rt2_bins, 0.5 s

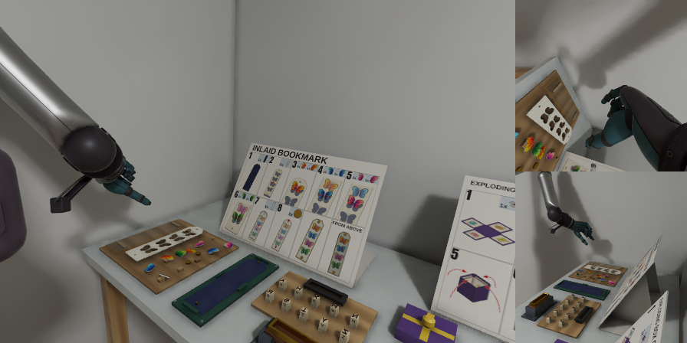R 547 147 175, 68 -22 -70, 38 92 8, 52, tips 15 1 126, 16 93 125, 6 44 74, -10 40 66, -21 39 60. Base. Camera -6 -306 423, 93 25 -26, 27 -96 4

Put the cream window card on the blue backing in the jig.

0 144 122 100 152 193 134 169 128 135 128 128 117 127 128 128 128 128 128 128 128 128 128 128 128 128
